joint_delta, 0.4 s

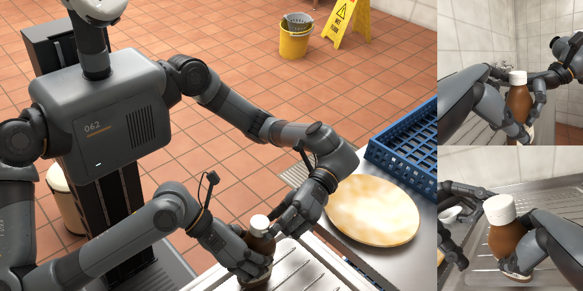R joints 40 33 -38 120 -154 73 -83, 511 95 104, 17 70 -69, 97 -25 -1, 43, tips 17 17 124, 26 76 124, 6 77 124, -15 75 121. L joints 18 41 3 114 107 -73 -9, 511 130 154, -21 -72 -66, -61 63 -48, 71, tips 17 13 122, 29 -105 124, 6 -44 75, -13 -40 67. Torso joints 632. Camera 836 -281 840, -58 47 -67, 63 78 1

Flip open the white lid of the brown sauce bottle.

R500501500501500500500485t502528494i499485497m500492498r500495499 L495509514522506500522499t500500500i500500500m500500500r500501500
